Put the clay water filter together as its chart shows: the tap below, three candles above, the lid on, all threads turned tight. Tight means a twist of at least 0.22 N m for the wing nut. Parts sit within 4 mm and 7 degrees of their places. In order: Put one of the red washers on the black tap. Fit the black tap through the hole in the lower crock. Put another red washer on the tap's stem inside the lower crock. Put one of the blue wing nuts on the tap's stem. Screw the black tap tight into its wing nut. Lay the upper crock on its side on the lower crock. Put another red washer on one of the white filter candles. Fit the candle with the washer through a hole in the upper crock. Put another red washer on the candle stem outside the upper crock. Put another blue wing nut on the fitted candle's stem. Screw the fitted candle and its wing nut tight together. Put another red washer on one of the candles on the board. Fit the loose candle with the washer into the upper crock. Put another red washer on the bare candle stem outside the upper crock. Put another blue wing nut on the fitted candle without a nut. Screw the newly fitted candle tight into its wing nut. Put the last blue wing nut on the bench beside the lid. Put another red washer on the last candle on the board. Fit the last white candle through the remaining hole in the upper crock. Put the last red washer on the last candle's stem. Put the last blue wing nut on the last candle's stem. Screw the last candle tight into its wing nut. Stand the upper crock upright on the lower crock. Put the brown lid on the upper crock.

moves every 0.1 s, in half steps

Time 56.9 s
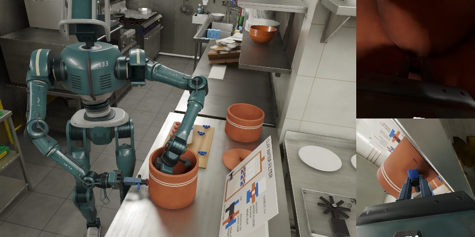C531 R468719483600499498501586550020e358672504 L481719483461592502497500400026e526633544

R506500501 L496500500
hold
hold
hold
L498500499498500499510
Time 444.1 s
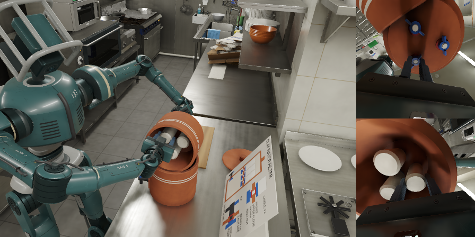C531 R494661487527511596410468529048e423631390 L499663510472488405575435486019e459629594

R500502500530512615500
R500502500531512613500
R500502500529512612500
R500502500529512612500
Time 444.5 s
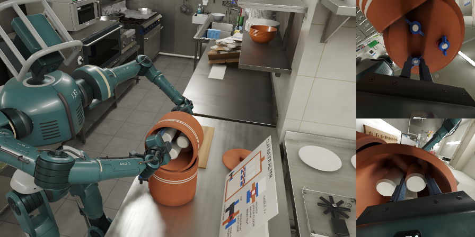C531 R494661487526511596459412521048e425624393 L499663510472488405575435486019e459629594

R500502500530514615500e509460524 L502500501
R500502500529514612500
R500500500521510584500
R500500500509506540500
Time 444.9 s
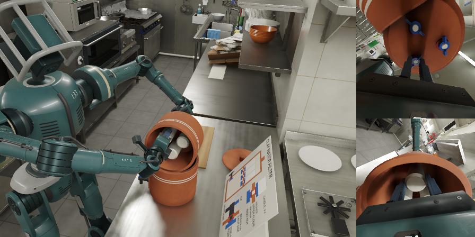C531 R493661487526510596537407500048e426617397 L499663510471488405575435486019e459630594

hold
hold
R501502498498500499510
hold
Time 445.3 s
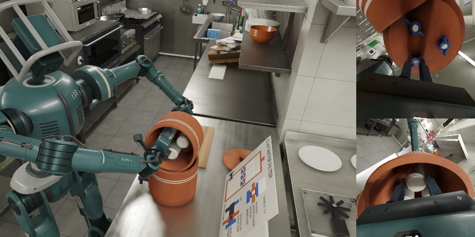C531 R493661487526511596546411497051e426617397 L499663510472488405575435486019e459630594

R500500500
hold
hold
R502500501491496472500
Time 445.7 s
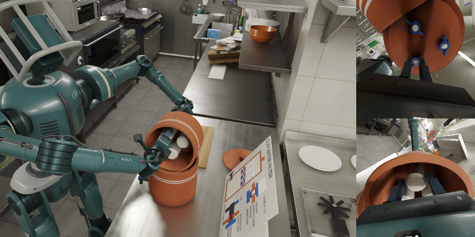C531 R493661487526511596546411498058e426617397 L499663510472488405575435486019e459630594

R502500501480492428500
R500500500472488398500
R500500500468486389500
R500500500468486389500
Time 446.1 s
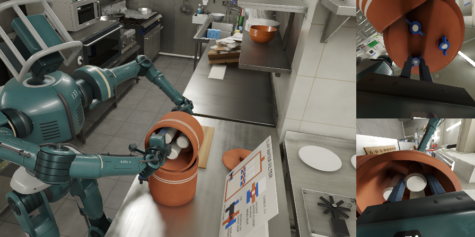C531 R494661487526512596482403517058e425622393 L499663510472488405575435486019e459630594

R500500500469486387500e493530484
R500500500469486387500
R500500500469486387500
R500500500468488389500
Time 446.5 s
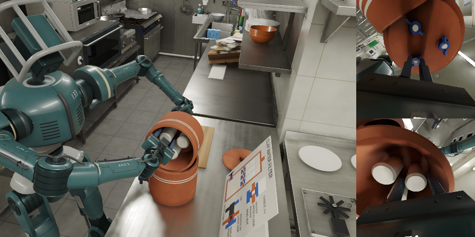C531 R494661487526512596415455529058e424629390 L499663510472488405575435486019e459630594

R499500502468488389500
R502500501468486389500
R502500501469486387500
R500500500471486388500
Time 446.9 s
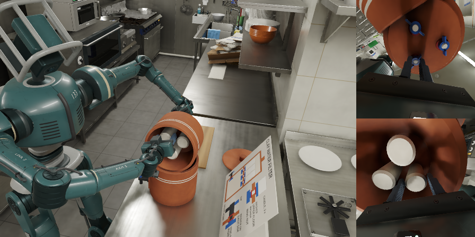C531 R494661487527512596410539520058e422637388 L499663510472488405575435486019e459630594

R500500500470486390500
R500500500468488389500
R500500500469488387500e493532500
R500500500469486387500
